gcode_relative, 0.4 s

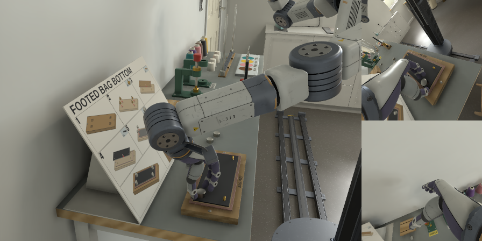R 544 -362 459, 49 66 -57, 75 -65 -11, 96, tips 15 -12 123, 21 106 124, 4 106 125, -13 107 122, -28 104 102. L 558 422 45, 0 0 -100, 65 76 0, 33, tips 15 -23 124, 24 -70 125, 6 -70 125, -10 -42 63, -22 -40 57. Base. Camera 576 1036 515, 5 -90 -43, -100 -6 2

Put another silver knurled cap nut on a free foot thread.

T2 G91 G1 X-3.6 Y-40.6 Z19.8 A0.2 B0.0 C16.0 S32.8
T2 M100 (ring) 0.1 0.5 2.4
T2 M100 (little) -0.1 -0.1 1.3
